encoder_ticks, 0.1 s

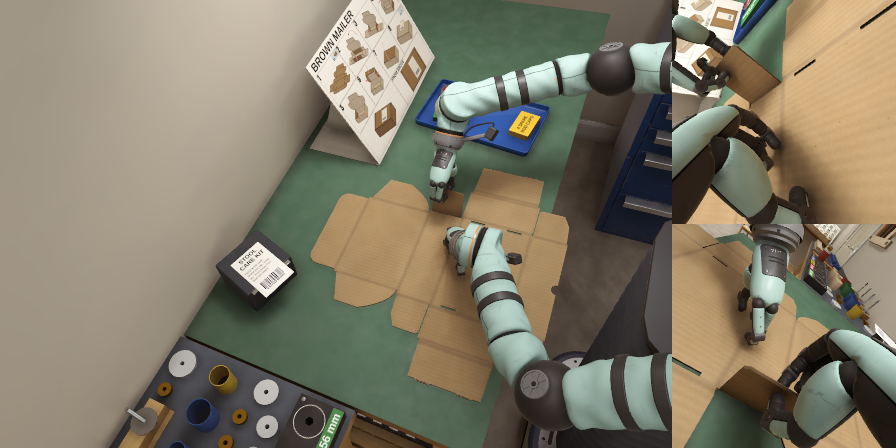R joints 61 31 -59 45 134 -75 -49, 556 -123 50, -12 10 -99, 18 98 8, 0, tips 15 27 91, 16 43 91, 6 36 62. L joints 53 23 -66 78 56 -54 24, 500 -13 2, 11 9 -99, -56 83 1, 28, tips 13 -12 91, 13 -67 92, 5 -37 62. Torso joints 336. Base. Camera 358 588 996, 34 -49 -81, -90 -41 -13
2747,2400,1376,2563,3568,1194,1492,0,15,27,91,16,43,91,6,36,62,2652,2314,1293,2939,2691,1432,2316,28,13,-12,91,13,-67,92,5,-37,62,336,0,0,2048

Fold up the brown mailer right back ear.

2747,2399,1376,2560,3569,1193,1491,0,17,42,83,19,30,82,6,36,59,2652,2314,1292,2938,2692,1431,2316,27,13,-12,91,13,-65,92,5,-37,62,336,0,0,2048
